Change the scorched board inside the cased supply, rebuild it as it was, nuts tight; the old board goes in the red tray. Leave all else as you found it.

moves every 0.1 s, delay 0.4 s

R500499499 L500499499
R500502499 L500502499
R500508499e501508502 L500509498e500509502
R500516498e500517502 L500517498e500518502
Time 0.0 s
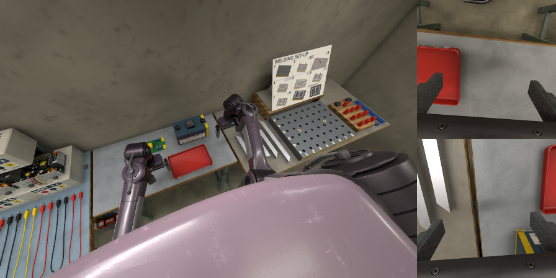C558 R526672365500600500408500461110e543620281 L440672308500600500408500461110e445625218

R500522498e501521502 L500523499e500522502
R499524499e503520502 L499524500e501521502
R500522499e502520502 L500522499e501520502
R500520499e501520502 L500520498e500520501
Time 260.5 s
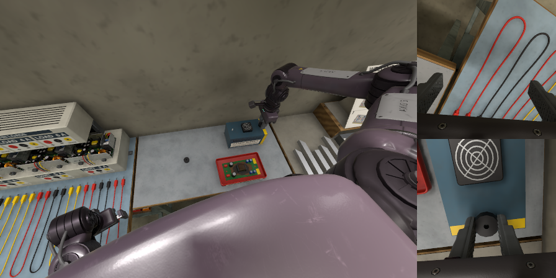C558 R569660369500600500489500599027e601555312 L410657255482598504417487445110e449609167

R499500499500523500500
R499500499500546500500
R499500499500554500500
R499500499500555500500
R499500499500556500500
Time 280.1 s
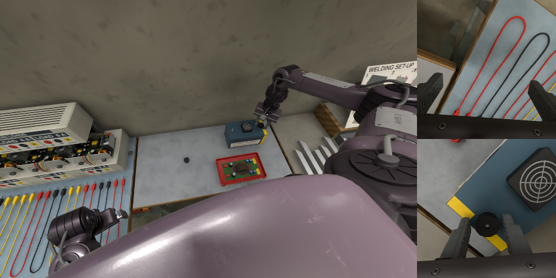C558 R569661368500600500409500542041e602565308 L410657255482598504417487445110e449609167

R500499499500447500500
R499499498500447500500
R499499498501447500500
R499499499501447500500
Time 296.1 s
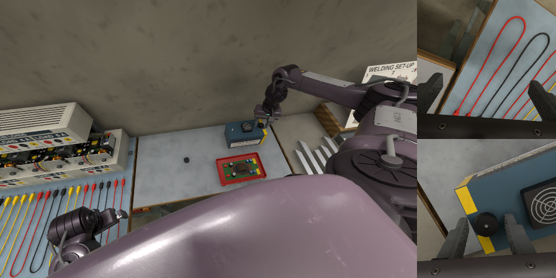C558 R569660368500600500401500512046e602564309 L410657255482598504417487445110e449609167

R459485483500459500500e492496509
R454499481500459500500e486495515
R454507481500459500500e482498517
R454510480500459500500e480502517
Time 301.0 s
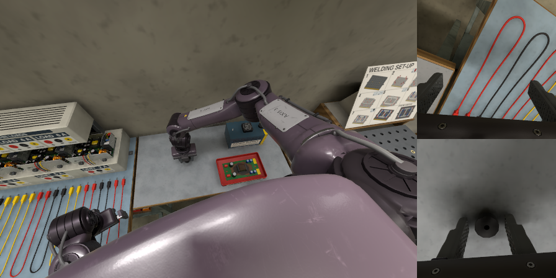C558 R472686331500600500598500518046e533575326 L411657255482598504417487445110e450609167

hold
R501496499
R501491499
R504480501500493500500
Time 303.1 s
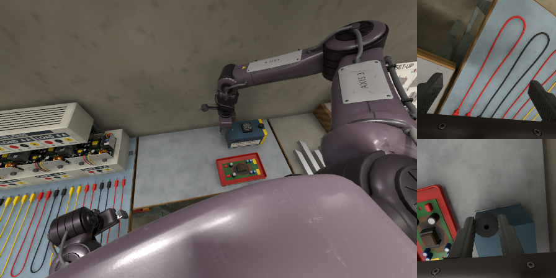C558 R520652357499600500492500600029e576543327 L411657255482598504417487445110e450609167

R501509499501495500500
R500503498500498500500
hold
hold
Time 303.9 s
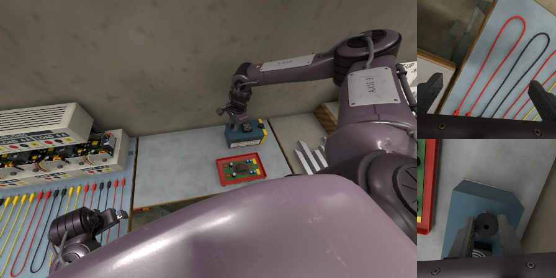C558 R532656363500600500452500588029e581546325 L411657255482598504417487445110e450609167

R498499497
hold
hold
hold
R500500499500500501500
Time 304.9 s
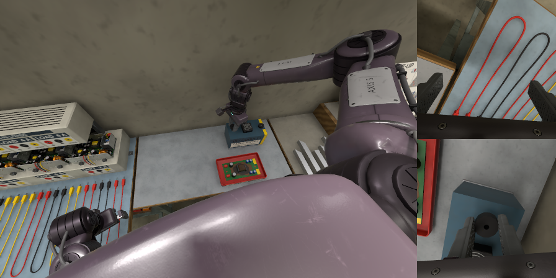C558 R531656363499600500452500588029e582546325 L411657255482598504417487445110e450609167

R499504499
R499504499
R499506499
R499508499
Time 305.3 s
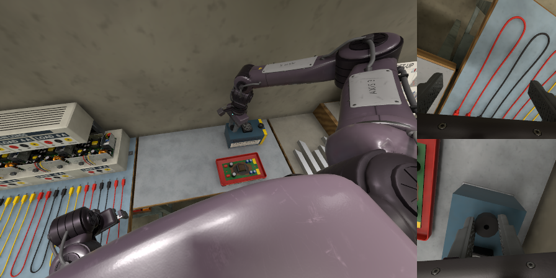C558 R531658363496600499453499588029e583547324 L411657255482598504417487445110e449609167

R499499500
hold
R500494499
hold
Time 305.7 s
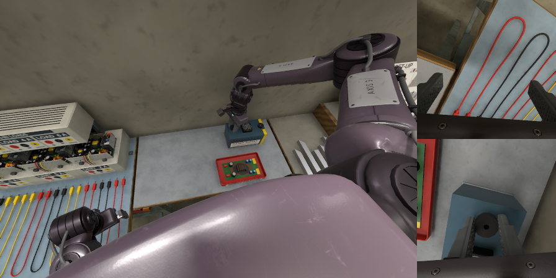C558 R531659363496600499453499588029e582548326 L411657255482598504417487445110e449609168

hold
hold
R499499499
R499498498
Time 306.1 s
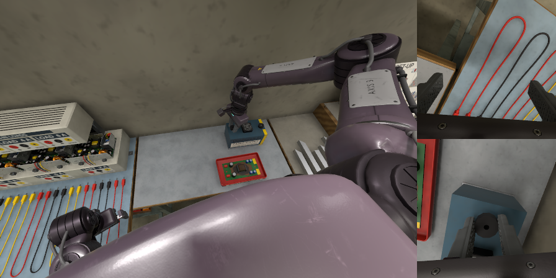C558 R531658363496600499453499588028e583548325 L411657255482598504417487445110e449609167

hold
hold
R500500498
R500502498
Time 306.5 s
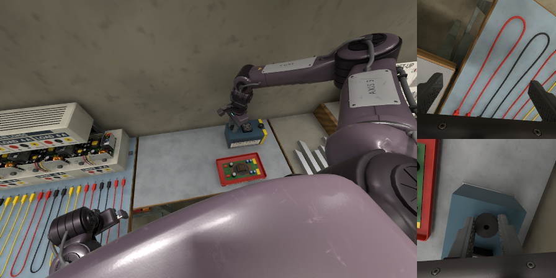C558 R531658363496600499453499588028e583548325 L411657255482598504417487445110e449609167

R500503499
R499504499
R499505499
R499507499
R500506499
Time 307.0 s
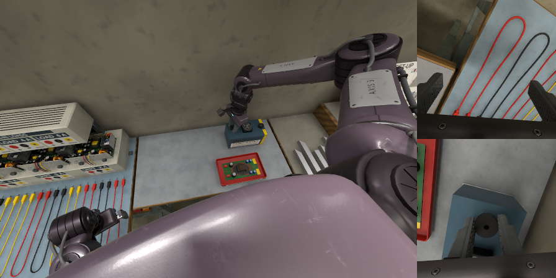C558 R531658363496600499453499588028e583548325 L411657255482598504417487445110e449609167

R500502499
R499500498500500500490
hold
hold
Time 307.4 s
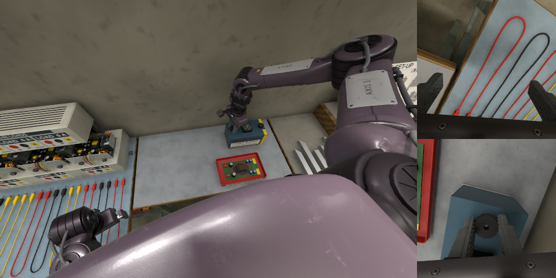C558 R531660363496600498453500588028e582549325 L411657255482598503417487445110e449609168

hold
hold
hold
R499500499500522500500
R499500499500545500500
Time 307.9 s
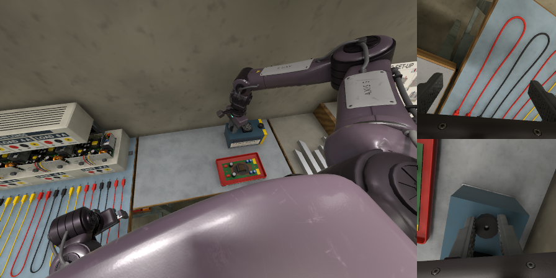C558 R531660363496600498453500588027e582549325 L411657255482598504417487445110e449609167

R499500499500554500500
R499500499500555500500
R500500499500555500500
R500500499500554500500e501506499
R500500499500554500500
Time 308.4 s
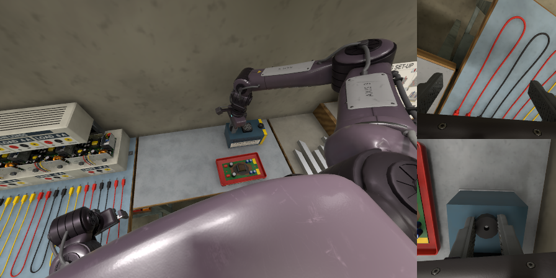C558 R531660363496600500484499599027e583551324 L411657255482598504417487445110e449609167

R500500499500555501500
R500500498500555501500
R500500498500554501500
R500500498500554501500e497505501
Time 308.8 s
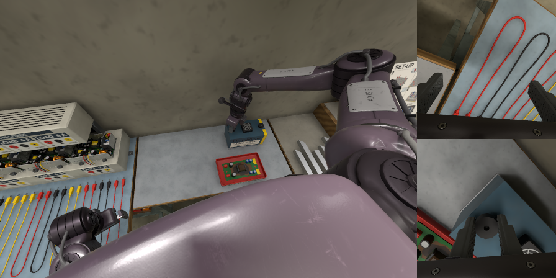C558 R531661363497600503561499579027e585554323 L411657255482598504417487445110e449609167

R500500498500554501500
R500500498500554501500
R499500498500554501500
R499500498500555501500
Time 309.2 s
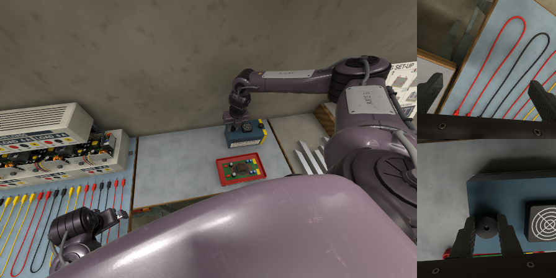C558 R531661363500600505600499509027e586558322 L411657255482598504417487445110e449609167

R499499498500555501500
R499499498500554501500
R499499498500554501500e498505500
R499499498500554501500
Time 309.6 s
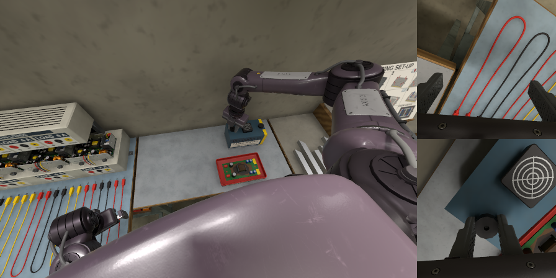C558 R532661363503600503575500433027e585561323 L411657255482598504417487445110e450609167

R499499498500554501500
R499499498501554500500
R498499498501555500500
R498499498501555500500e501504498
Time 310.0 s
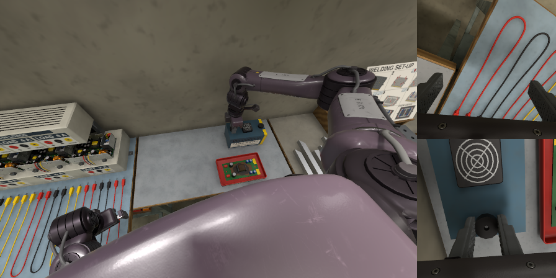C558 R532661363504600500502499400027e583564323 L411657255482598504417487445110e449609167

R498499498500554500500
R498499499500554500500
R499499499501550500500
R499499499501532500500
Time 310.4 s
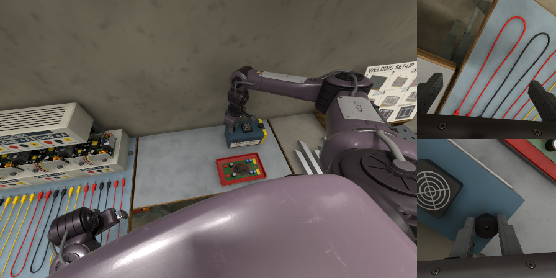C558 R531661362503600497428500431027e584567322 L411657255482598503417487445110e449609167

hold
hold
hold
R499499499500500500513
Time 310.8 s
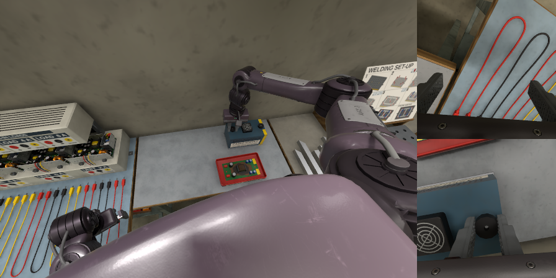C558 R531661362499600496400499504027e585570320 L411658255482598504417487445110e449609167

hold
hold
hold
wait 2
R501499498500488500500
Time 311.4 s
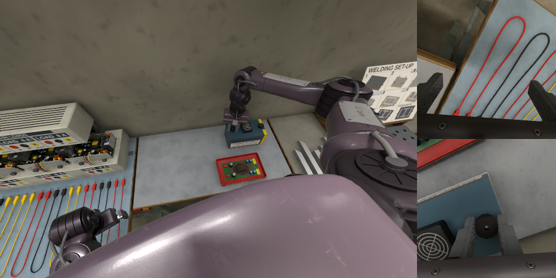C558 R531661362499600496401499514027e585570320 L411658255482598504417487445110e449609167

R501499498500467500500
R500499499501452500500e495493505
R500500499501447500500
R500499499500447499500
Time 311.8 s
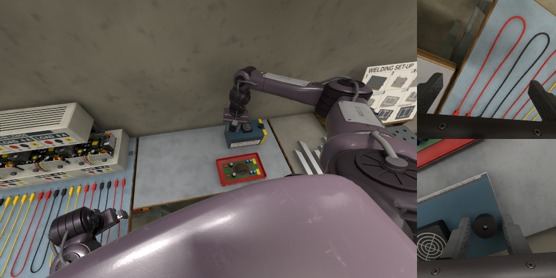C558 R531661362499600496401499513040e585570320 L411658255482598504417487445110e450609167

R501499499500447499500
R501499499500447500500
R500499499500447500500e498492503
R500499499500447500500
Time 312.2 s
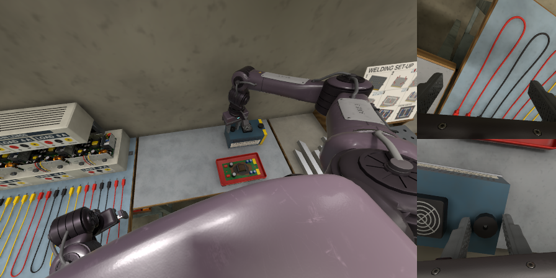C558 R531661362501600497412499452040e584568321 L411658255482598504417487445110e449609167

R500499499500447500500
R500499500501447500500
R500499500501447500500
R500499499500447500500e501491501
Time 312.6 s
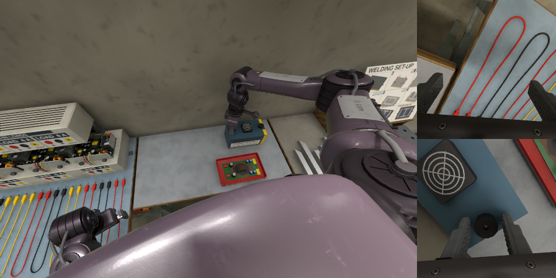C558 R531661362504600498474499404040e583565322 L411657255482598504417487445110e449609167

R499499499500447500500
R499499499500447500500
R499499499500447500500
R499499499500447500500
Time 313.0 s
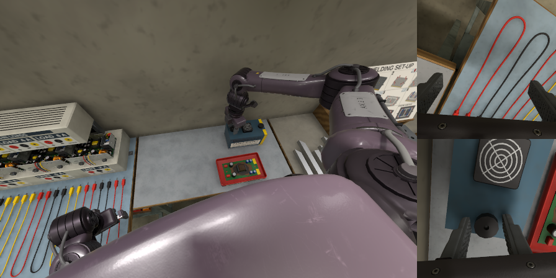C558 R531661363504600502551500414040e584562323 L411657255482598504417487445110e450609167

R499499499500447500500e500491501
R500499499501446500500
R499499499501447500500
R500499498500447500500
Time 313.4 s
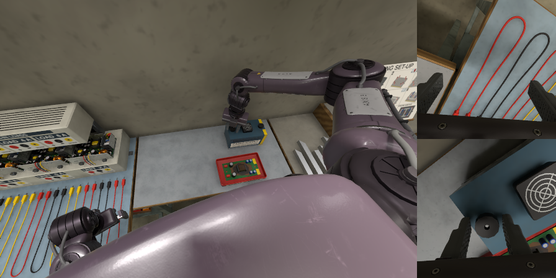C558 R531661363501600504597500477040e585559323 L411658255482598504417487445110e450609167

R500499499500447500500
R500499499500447500500e494491504
R499499498500447500500
R499499498500447500500
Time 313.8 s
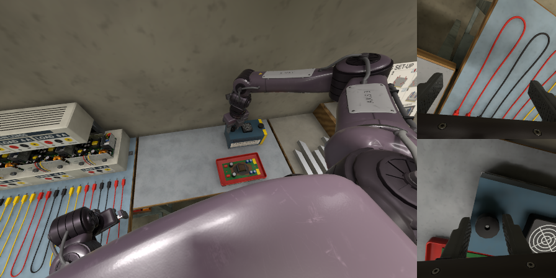C558 R531661363498600504584499555040e586556323 L411658255482598504417487445110e450609167

R500499498500447500500
R500498499500459500500
R500499498500480500500
hold
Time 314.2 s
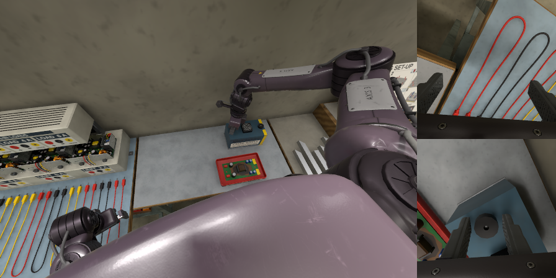C558 R531661363496600501518500598040e584553324 L411658255482598504417487445110e449609167

hold
hold
hold
R500499499500500500478
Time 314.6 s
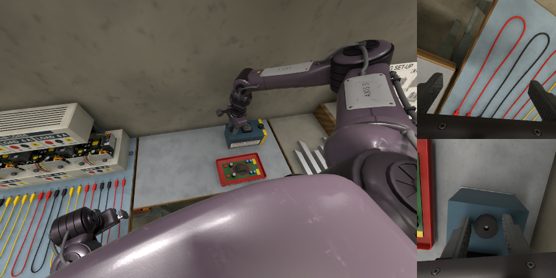C558 R531661362496600499462500592040e582551325 L411658255482598504417487445110e450609167

hold
hold
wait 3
R500499499501504500500
R500500499501522500500
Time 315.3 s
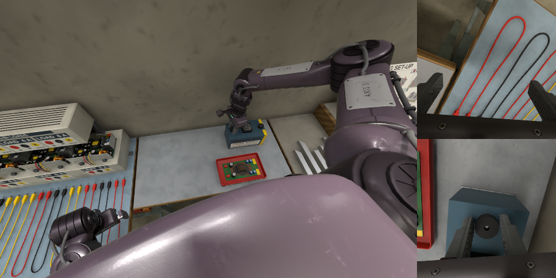C558 R531661362496600498462500592029e583551325 L411658255482598504417487445110e450609167

R499500499500541500500
R500500499500550500500e503507499
R500500499500551500500
R500500499500552500500
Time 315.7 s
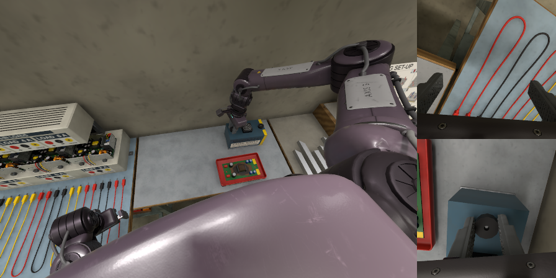C558 R531661362496600499468500595028e583551325 L411658255482598504417487445110e450609167

R500500499500552500500
R500500499500551500500
R500500498500551500500e497505501
R500500498500551500500
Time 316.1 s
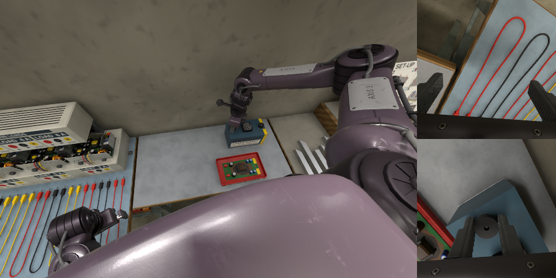C558 R531660363496600502540500592028e585552324 L411657255482598503417487445110e449609167

R500500498500551500500
R500500498500551500500
R500500498500552500500
R500500498500552500500
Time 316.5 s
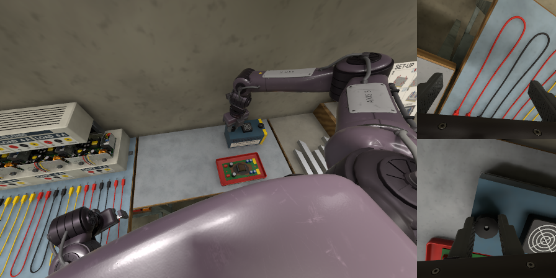C558 R531661363499600504593500537028e586556323 L411657255482598504417487445110e449609167

R499500498500551500500
R499500498500551501500e495505502
R499500498500551501500
R499500498500551500500
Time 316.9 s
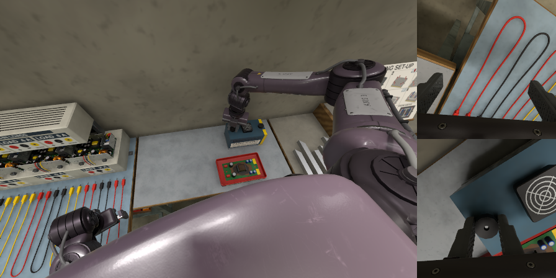C558 R531661363502600504592500461028e585560323 L411658255482598504417487445110e449609167

R499500498500552500500
R499500498500552501500
R498500498500551501500
R498500498500551500500e498504500
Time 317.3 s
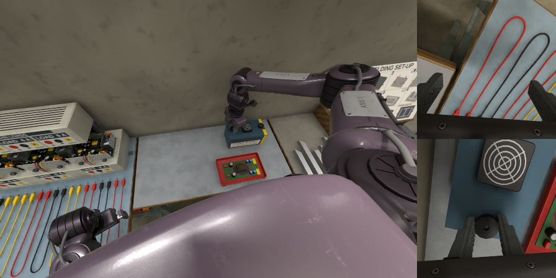C558 R532661363504600501538500408028e584562323 L411657255482598504417487445110e449609167

R498500498500551500500
R498500498500551500500
R498500498500551501500
R498500499500552501500
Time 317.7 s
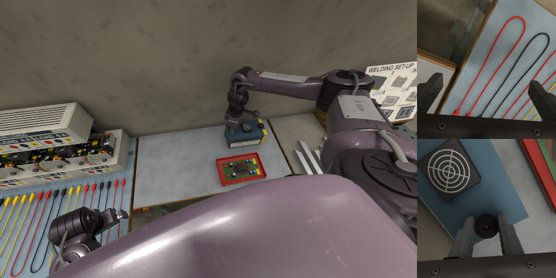C558 R532661363504600498462500408028e584566322 L411657255482598504417487445110e449609167

R498500499500552501500
R498500499500552501500e501505498
R498500499500548501500
R499500499500530501500
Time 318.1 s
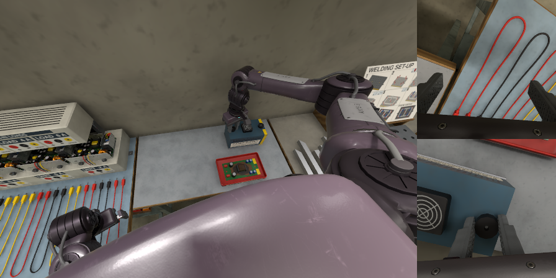C558 R531661362501600496408500461028e584568321 L411657255482598504417487445110e449609167

hold
hold
hold
R499500499500500500512
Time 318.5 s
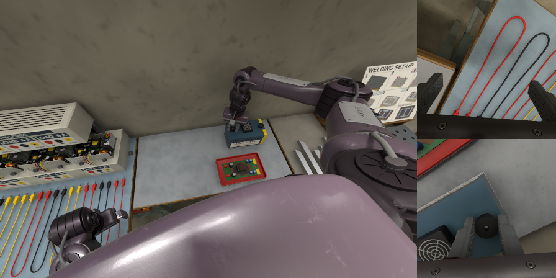C558 R531661362499600496405500531028e585570320 L411657255482598504417487445110e449609168

hold
hold
hold
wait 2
R500499499501488500500
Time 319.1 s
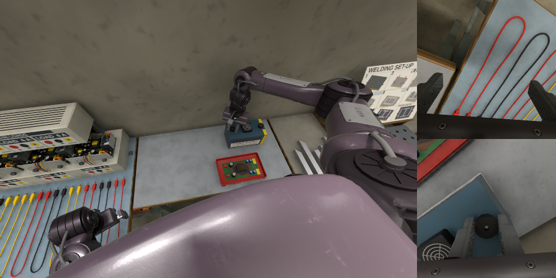C558 R531661362499600496406500535034e585571320 L411657255482598504417487445110e449609168

R500499499501466500500
R501499499500452500500
R500499499500447500500e495492505
R500499499500447500500
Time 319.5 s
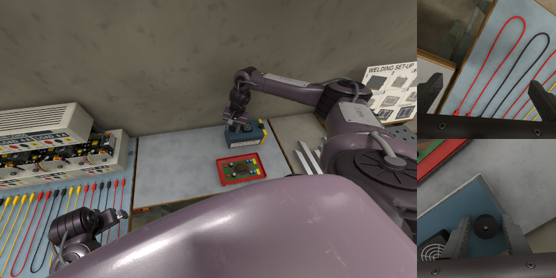C558 R531661362499600496405500533040e586571320 L411657255482598504417487445110e450609167

R500498499500447500500
R501499499500447500500
R500499499500447500500
R500499499501447500500e498493503
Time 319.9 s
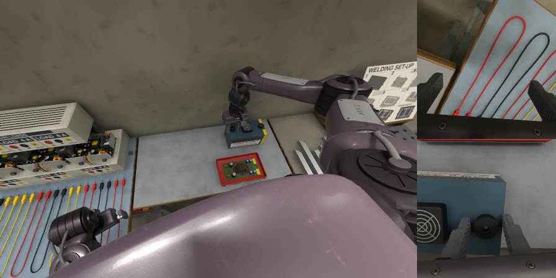C558 R531661362501600496407499463040e584569321 L411657255482598504417487445110e449609167

R500499499501447500500
R500499499500446500500
R500499500500447500500
R500499500500447500500e499493502
